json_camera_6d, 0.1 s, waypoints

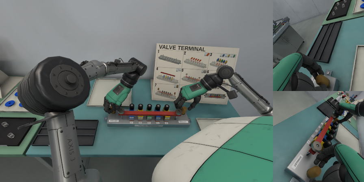R 227 81 614, -4 74 67, -100 2 -9, 33, tips 15 23 125, 23 70 126, 6 71 125, -10 40 66, -22 39 60. L -108 78 602, -14 71 69, 70 -42 58, 17, tips 16 -30 124, 23 -63 125, 7 -61 124, -10 -43 56, -22 -42 51. Base. Camera 535, 4 -73 -68
{"right": {"position": [0.227, 0.081, 0.614], "rotation": [0.080, 0.676, -0.733, -0.996, 0.021, -0.089], "gripper": 0.033, "thumb": [0.015, 0.023, 0.125], "index": [0.023, 0.070, 0.126], "middle": [0.006, 0.071, 0.125], "ring": [-0.010, 0.040, 0.066], "little": [-0.022, 0.039, 0.060]}, "left": {"position": [-0.108, 0.078, 0.602], "rotation": [-0.703, -0.558, 0.440, 0.698, -0.424, 0.577], "gripper": 0.017, "thumb": [0.016, -0.030, 0.124], "index": [0.023, -0.063, 0.125], "middle": [0.007, -0.061, 0.124], "ring": [-0.010, -0.043, 0.056], "little": [-0.022, -0.042, 0.051]}, "base": [0.000, 0.000, 0.000]}

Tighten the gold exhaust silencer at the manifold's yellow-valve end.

{"right": {"position": [0.228, 0.081, 0.612], "rotation": [0.077, 0.672, -0.737, -0.996, 0.019, -0.086], "gripper": 0.033, "thumb": [0.015, 0.022, 0.125], "index": [0.023, 0.070, 0.126], "middle": [0.006, 0.071, 0.126], "ring": [-0.010, 0.040, 0.066], "little": [-0.021, 0.039, 0.060]}, "left": {"position": [-0.107, 0.071, 0.594], "rotation": [-0.704, -0.554, 0.444, 0.698, -0.428, 0.574], "gripper": 0.002, "thumb": [0.016, -0.050, 0.117], "index": [0.021, -0.052, 0.121], "middle": [0.006, -0.055, 0.122], "ring": [-0.010, -0.043, 0.055], "little": [-0.021, -0.041, 0.051]}, "base": [0.000, 0.000, 0.000]}
